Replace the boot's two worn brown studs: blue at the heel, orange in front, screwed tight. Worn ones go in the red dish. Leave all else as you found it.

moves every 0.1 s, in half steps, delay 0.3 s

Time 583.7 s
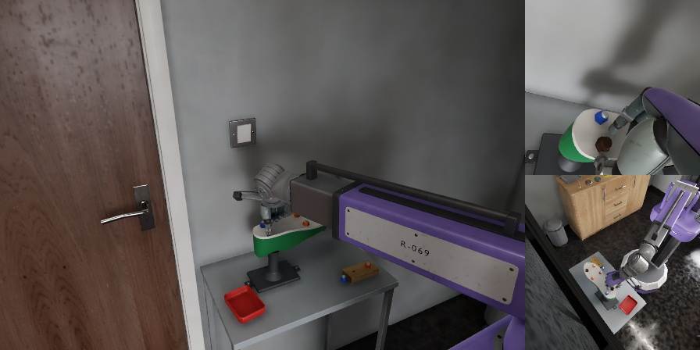C524 R503633459499600499530502595015t515524622i515571623m506537587r491531579l482532570e514581415

R500502500499618498500
R500502500499602498500t500504500i500497500
R502500501497574497500t500505500i500495500
R504500499498544499500t500505500i500495500
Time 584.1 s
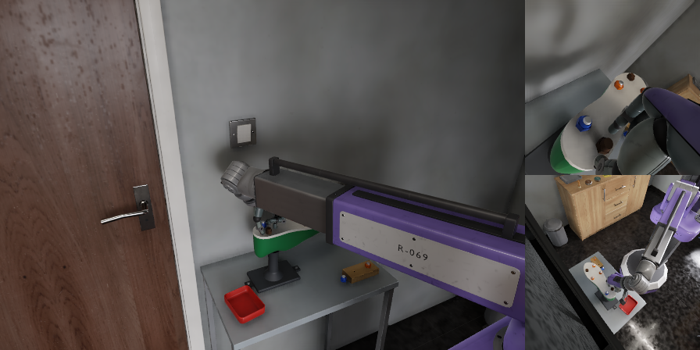C524 R503634459499600501590501543015t515524622i515571623m506537587r491531579l482532570e497582428

R502500499498518499500t500504500i500495499
R502498499t500504500i500495499
Rt500504500i500497500
Rt500504500i500501500
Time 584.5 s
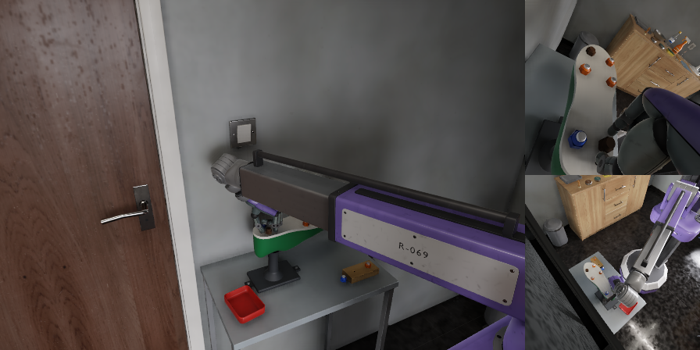C524 R503634460499600500600501499008t515529622i515566623m506537587r491531579l482532570e493582438

Rt500499500i500501500
Rt500499500i500499500
R502498499500496500500i500501500
R502498499500484500500i500501500
R502498499500464500500i500499500
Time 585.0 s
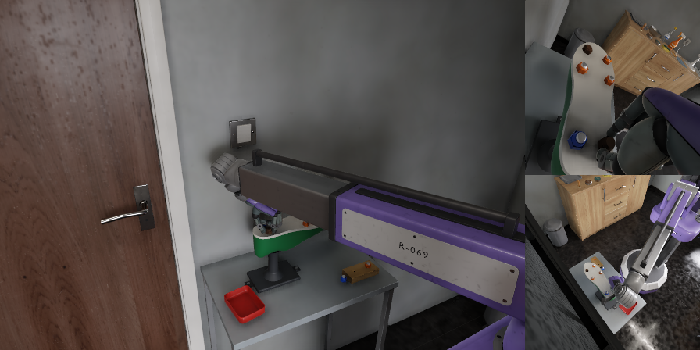C524 R503634459500600500600500498004t515531622i516564622m506537587r491531579l482532570e493582438

R504498499500432500500i500500501
R504498499499402502500
R504498499501388502500t500504499
R502498499502382501500t500511497i501493499m500499497r500499497l501500499
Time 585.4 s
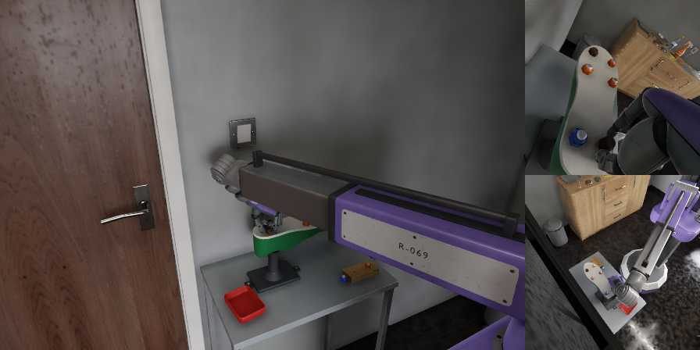C524 R503634460500600499599500516005t515531622i515564622m506537587r491531579l482532570e495582432

R503498497502380501500t500517494i502487497m500498496r500499496l501499496
R505498497502382501500t500517494i502486497m500498496r500499496l502499496
R506496500501382502500t500518494i502484496m500498496r500499496l502499496
R504496499501384502500m500498496r500499496l501499496
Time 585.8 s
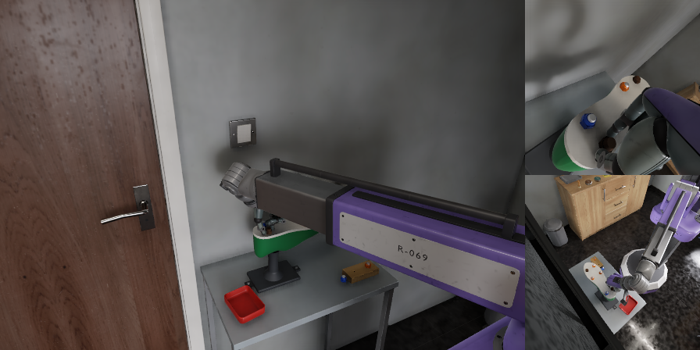C524 R503635460501600498560501580001t517533622i516563622m506536585r491531578l482532569e509582417

R504496499501386502500t499517494m500499496r500499496l501499496
R506496500501386504500m500499496r500499496l501499496
R506498502501388504500m500499496r500499496l501500497
R506496502501388504500m500499496r500499496
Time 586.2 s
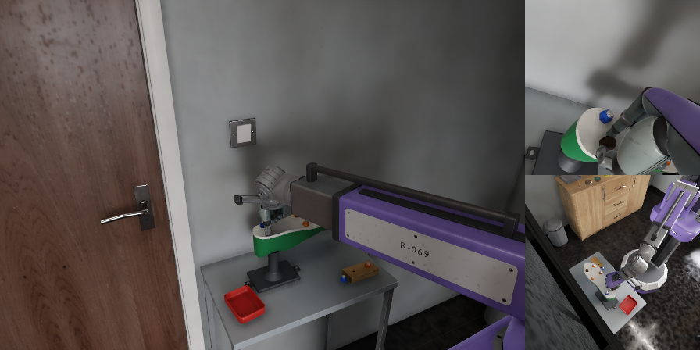C524 R503635459502600499483502599000t518534622i516562622m506533580r491530573l484530563e529582414

R504496501499386502500m500499496r500499496l500501498
R504498501499384502500m501499496r500499496
R504498501499380504500
R503496503497382503500m500500497r500500497l500500499
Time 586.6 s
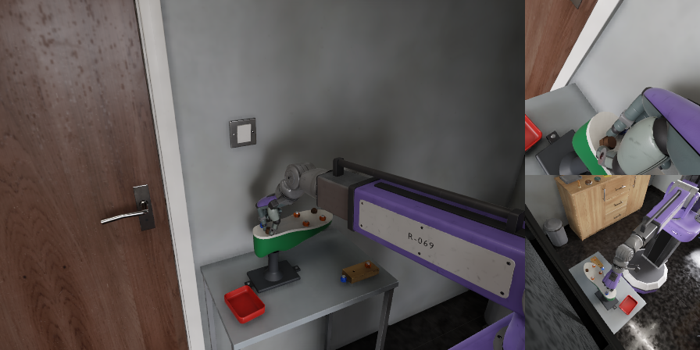C524 R503635459502600500419501559000t517534622i516562622m506532575r492528569l484530559e541582426

R503496503498382501500
R501498502498382501500
R502498501498384499500
R501498502496386499500t499515495i502487497m500500499
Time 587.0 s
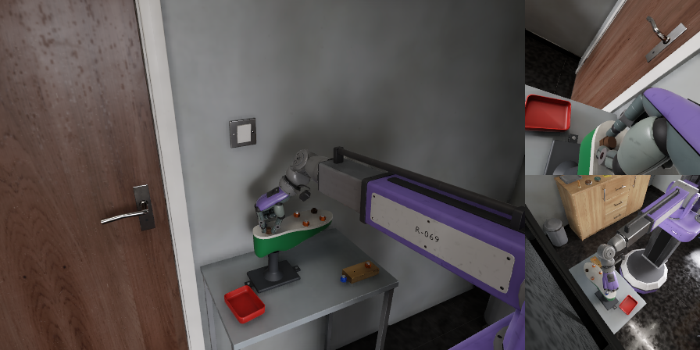C524 R503635459501600502402501481000t517534622i516562622m507532572r492528566l483531557e540582448

R502496501496418499500t500506498i501495499
R502494501496460499500t500499500i500501500m500500501r500500501
R502494501498490499500m500500501r500500501
Rr500500499
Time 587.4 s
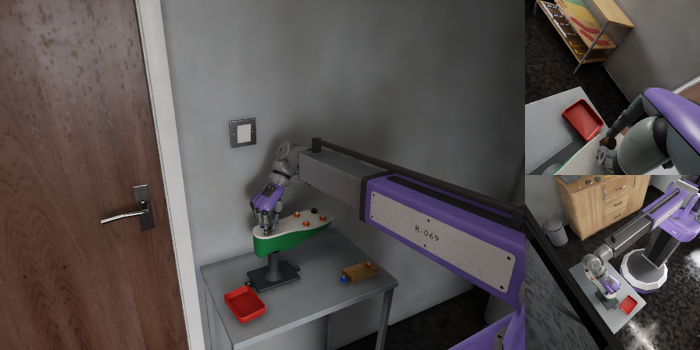C524 R503635459500600501444501417000t517534622i516562622m507532571r492528566l483531557e527582462

Rt500499500i500501500r500500499
R502496499t500498500i500502500
Rt499493499i499506500m500500503r500501502l500500502
Rt498492499i499508500r500500503l499500508
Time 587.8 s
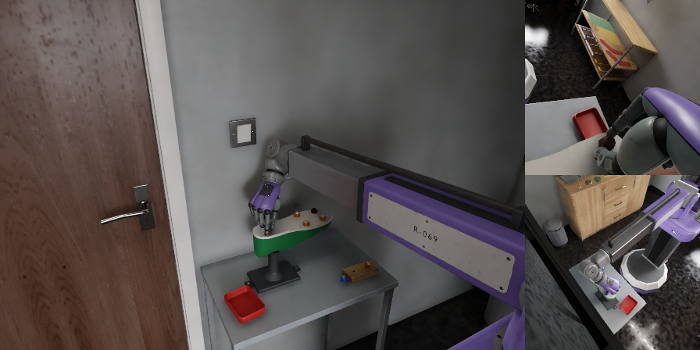C524 R503634460500600500452500412001t517532622i516564622m507532571r492528566l483531557e525582463

Rt498494500i499505500m500502510r499502506l499500506
R502498499500502500500i500502500m500503507r500502506l500500506
R502496499500536500500m500502506r500501504l500501507
R502496499500580500500m500501503r500501503
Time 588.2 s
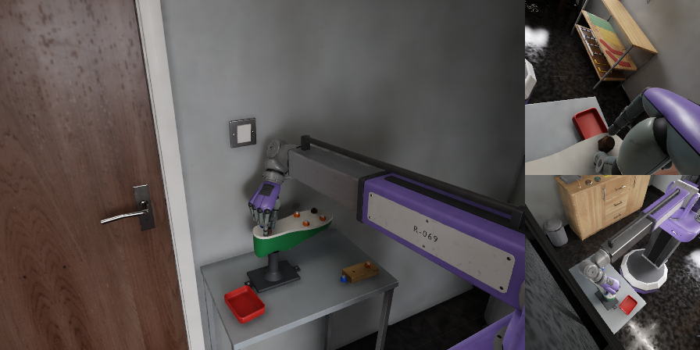C524 R503634460500600500452500412012t516525622i515571623m507532576r492528570l482530562e525582463

R504494499502608501500m499501503r500501503l500502505
R503492497502618501500m499501503l500501502
R502492499501620502500m500501503r500501502l500501502
R502494499501620502500m500501503
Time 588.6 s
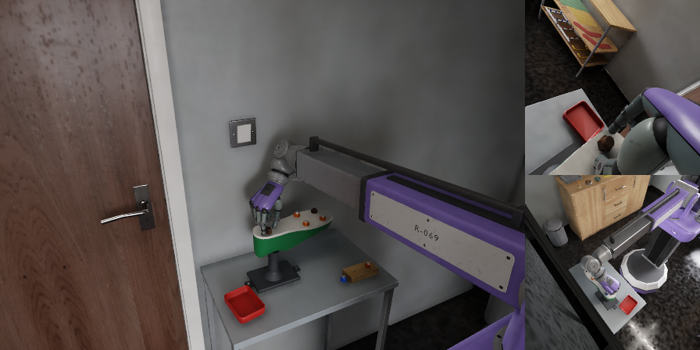C524 R503634460501600500419501441014t515524622i515571623m507535582r492530576l482531568e534582456

R502496499501620502500
R503496497502618501500
R501496496504618501500
R501496498504620501500
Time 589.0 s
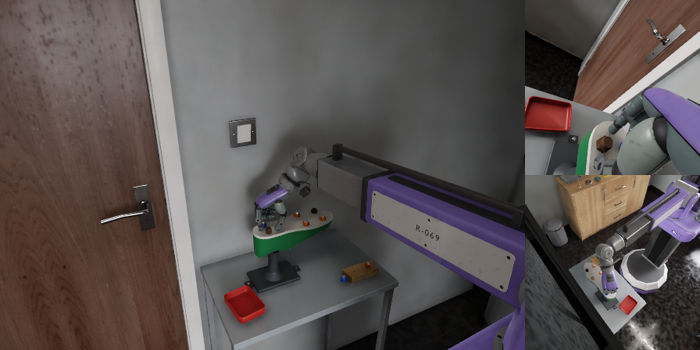C524 R503633460501600499402501520015t515524622i515571623m506536586r492531578l482532570e542581436

R501496498504618501500
R501496498504618499500
R500496500502618499500
R498496501502620499500
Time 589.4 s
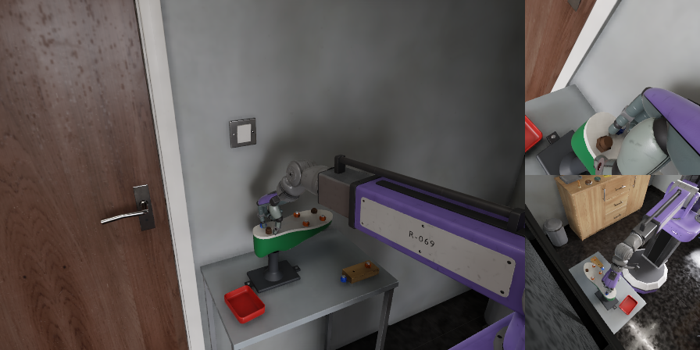C524 R504633459500600498448502585015t515524622i515571623m506536586r492531578l482532570e536581418

R499498502502618499500
R500500500503618497500
R502500501501618496500
R502500501501620498500
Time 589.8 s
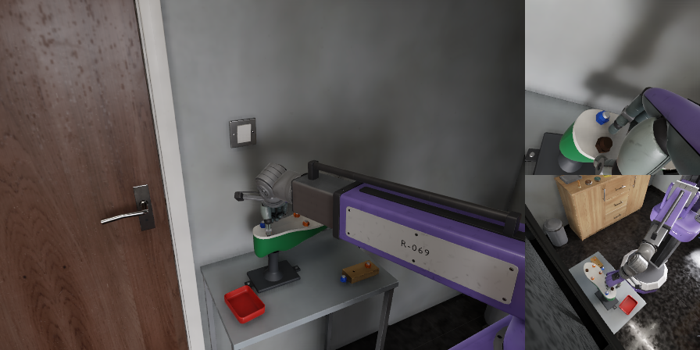C524 R503633459499600499526502597015t515524622i515571623m506536586r492531578l482532570e517581414

R502502501499620498500
R501502498499616498500t500502500i500502500
R500502500499594498500t500505500i500498500
R502500501499564498500t500506500i500498500
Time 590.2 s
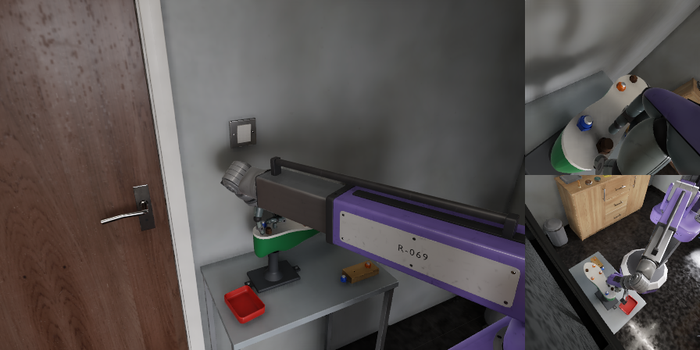C524 R503634460499600500589501546015t515524622i515571623m506536586r492531578l482532570e499581425

R504500499498534499500t500505500
Rt500505500i500498500
R502498499498502499500t500505500i500498500
Rt500505500i500498500
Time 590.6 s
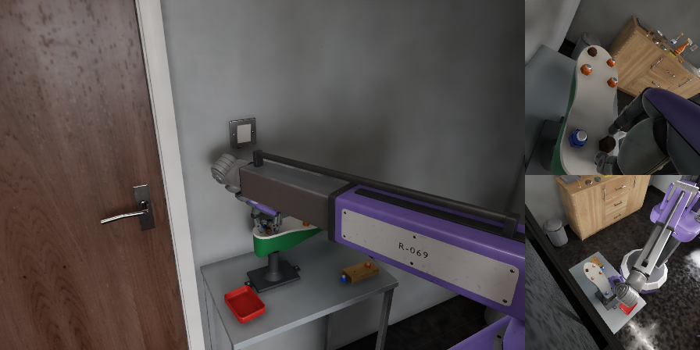C524 R503634460500600500600500499008t515529622i515570623m506536586r492531578l482532570e493582438

Rt500499500i500497500
hold
Ri500497499
Ri500496499
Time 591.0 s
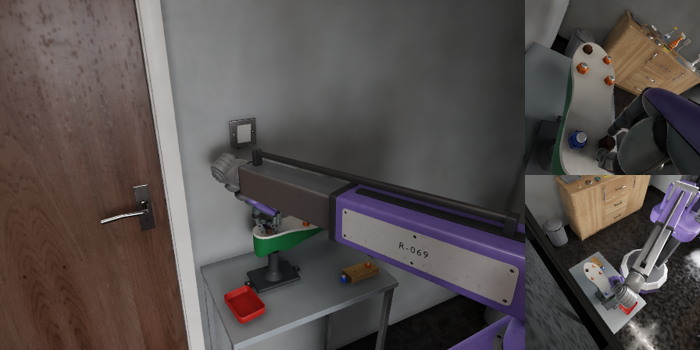C524 R503634459500600499600500498004t515532623i515567623m506536586r492531578l482532570e493582438

Ri500498500
R504498499500498500500i500502501
R504498499500494500500i500501500
R502498499500480500500i500498500
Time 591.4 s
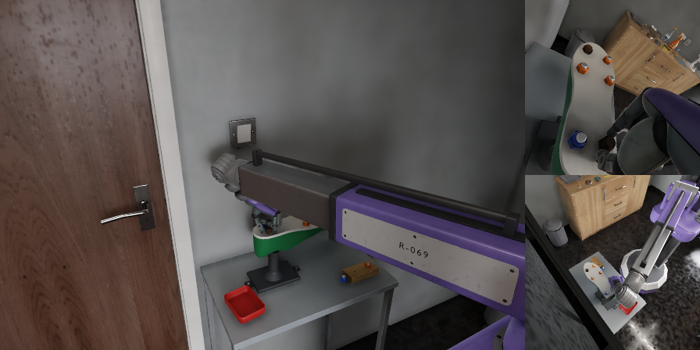C524 R503634460500600499600500498004t515531622i516563622m506536586r492531578l482532570e493582438

R502498499500460500500i500498500
R502498499500426500500i500499500
R504498499501398502500i500498500
R502498499501384502500t499504499
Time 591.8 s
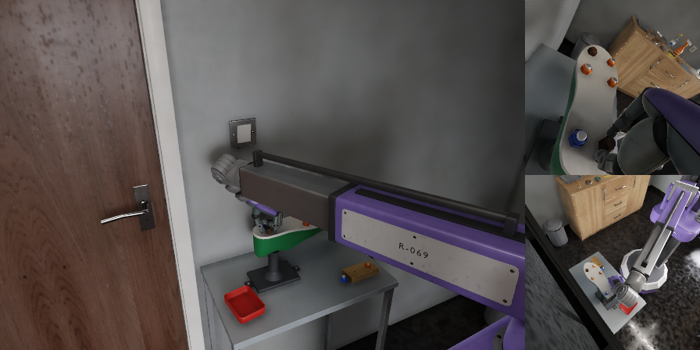C524 R503634460500600499599500512004t516531622i516563622m506536586r492531578l482532570e494582435

R502498499502382501500t499510497i501491498m500499498r500499497l501500499
R502498499502382501500t499516494i502485496m500498496r500499496l501499496
R505498497502382501500t500517493i503483495m500498496r500499496l502499496
R505498497501382502500m500498496r500499496l502499496
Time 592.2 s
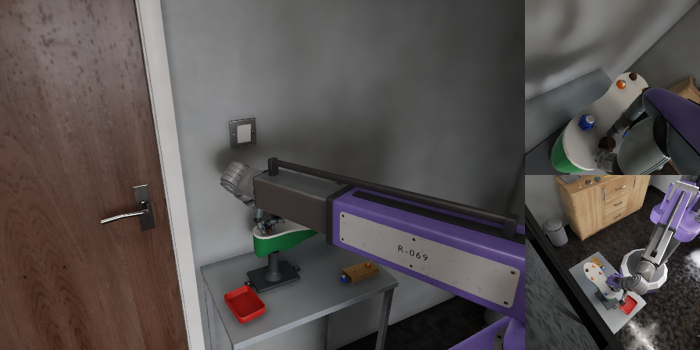C524 R503635460500600499565501576003t516532622i516563622m506536586r492531578l482532570e506582419

R505496497501382502500t500516494m500498496r500499496l501500496
R506496500501386502500t500515495m500499496r500499496l501499496
R506496500501388502500m501499496r500499496l501499496
R506496502499388504500t500514495m501499496r500499496l501500496
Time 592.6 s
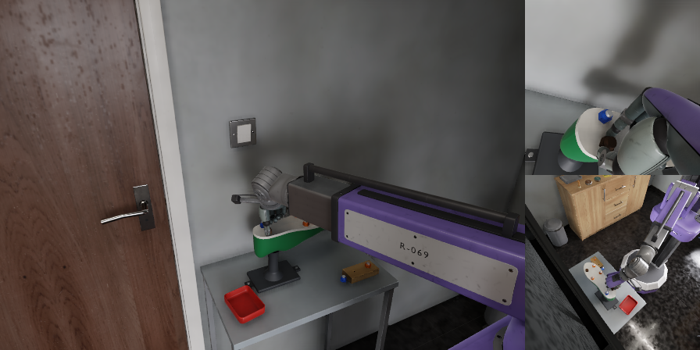C524 R503635459502600499488501599000t517534621i516563622m506533581r492530573l483531564e525582413

R506496502499388504500m500499496r500499496
R506496502499386504500m500499496r500499496
R504496501499384504500i502482495m500500496r500499496l500500498
R503496503499382502500
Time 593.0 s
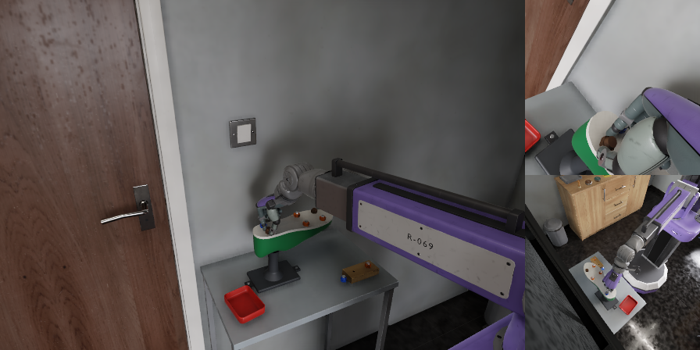C524 R503635459502600500422502563000t517534622i516563622m507532576r492529569l484530559e539582423

R503496503498382501500
R503496503498380501500m500501498r500501498l500501500
R503498503498380501500
R503498503498382501500
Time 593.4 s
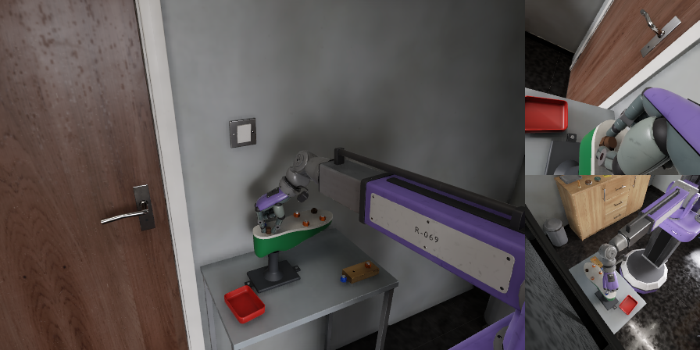C524 R503635459501600502401501487000t517534622i516562622m507532572r492528566l484530557e541582443

R501496502496390499500t499511496i502487497r500500498
R501494502496426499500t500504499i501496499r500500499
R502494501498466499500t500499500i500500499m500500501r500500501
R502494501i500501500r500500501
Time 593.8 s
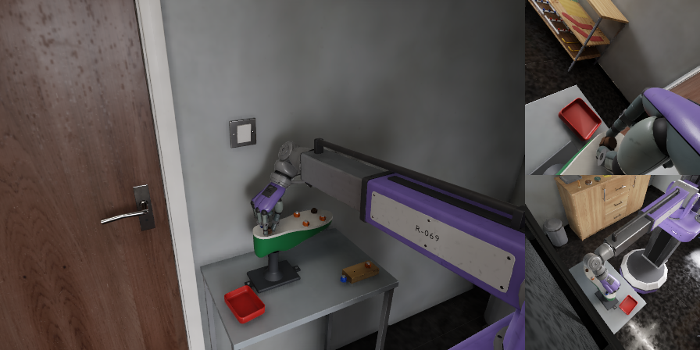C524 R503635459499600501440501420000t517534622i516563622m507533570r492529565l483531557e529582461

Rt499499500
hold
Rt499497499i499502500
Rt498492499i499507500m500500504r500500503l500500502
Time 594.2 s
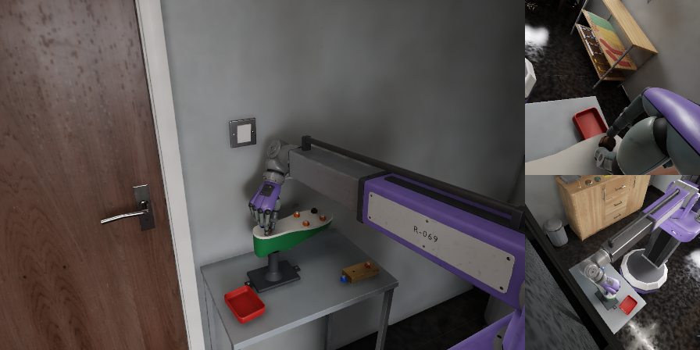C524 R503634460499600501452500412002t518532622i516565622m507533571r493529566l483531557e526582463

Rt498492500i499508501m500501505r499500503l499500508
Rt498495500i500504500m499502511r499502509l499500506
R502498499500520500500m499502507l499501508
R502496499500562500500t499500500i500498500m499503505r500502506
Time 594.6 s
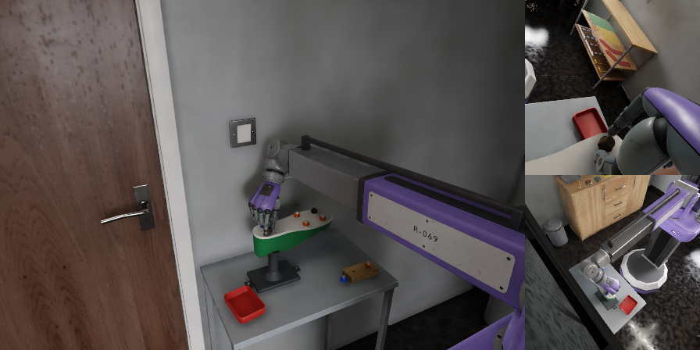C524 R503634460499600500452500412012t516525621i515571623m507533574r492529568l483531560e526582463

R504494499500598500500i500499500m500501503r500501504l500501506
R505492497500614500500m500501503
R503492497500618500500l500500503
R502494499501620502500m500501502
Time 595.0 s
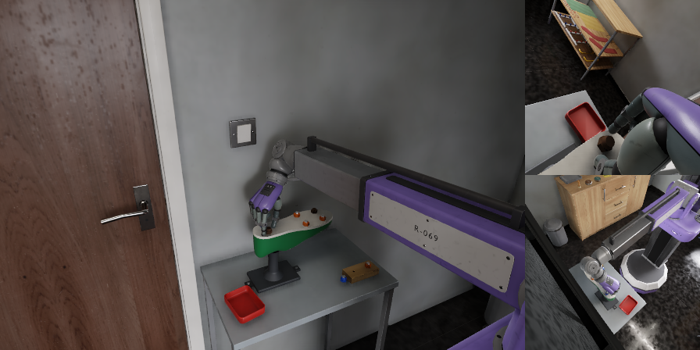C524 R503634460500600500424501435015t515524622i515571623m506536582r492531576l482532568e533582458

R502494499503618503500m500500502
R502496499504616501500m500500502
R501496496502616501500
R501498496502618501500m500500501
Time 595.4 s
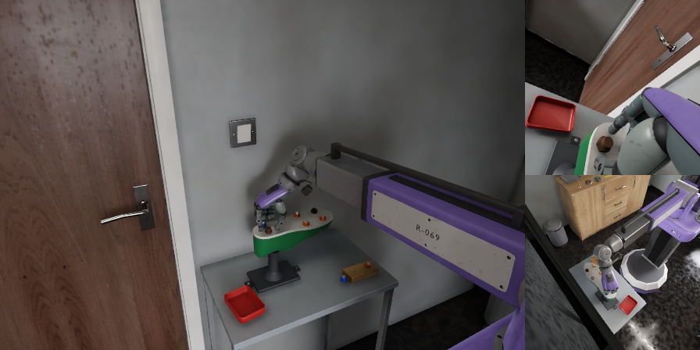C524 R503633460501600499401501511015t515524622i515571623m506536585r492531578l482532570e542581438

R501496498504618501500
R500496500504618499500
R498496499502616499500
R500498500502616499500
